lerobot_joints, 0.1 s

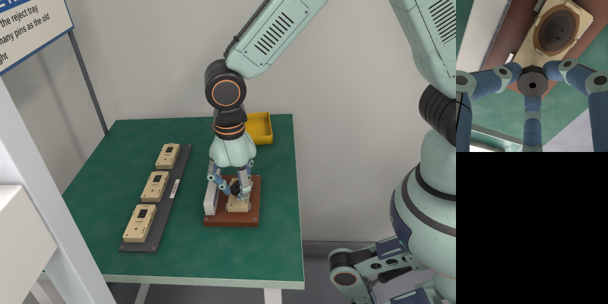R joints -10 12 112 -3 45 -169, 410 71 861, 0 0 -100, -100 0 0, 23, tips 0 -20 146, 18 10 146, -16 10 146. Torso joints 156. Base. Camera 309 647 1376, 15 -80 -58, -99 -11 -10
{"j1.pos": -9.6, "j2.pos": 12.1, "j3.pos": 112.0, "j4.pos": -2.5, "j5.pos": 44.7, "j6.pos": -169.0, "grip.pos": 16, "thumb_x.pos": 0.0, "thumb_y.pos": -19.6, "thumb_z.pos": 145.9, "index_x.pos": 18.2, "index_y.pos": 9.8, "index_z.pos": 146.1, "middle_x.pos": -15.6, "middle_y.pos": 9.9, "middle_z.pos": 146.0, "t1.pos": 156.1, "forward.pos": 0.0, "left.pos": 0.0, "turn_left.pos": 0.0}

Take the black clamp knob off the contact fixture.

{"j1.pos": -9.9, "j2.pos": 10.2, "j3.pos": 112.5, "j4.pos": -2.5, "j5.pos": 46.1, "j6.pos": -165.8, "grip.pos": 6, "thumb_x.pos": 0.0, "thumb_y.pos": -6.2, "thumb_z.pos": 139.4, "index_x.pos": 0.2, "index_y.pos": -2.6, "index_z.pos": 135.1, "middle_x.pos": 1.5, "middle_y.pos": 0.6, "middle_z.pos": 136.5, "t1.pos": 156.1, "forward.pos": 0.0, "left.pos": 0.0, "turn_left.pos": 0.0}
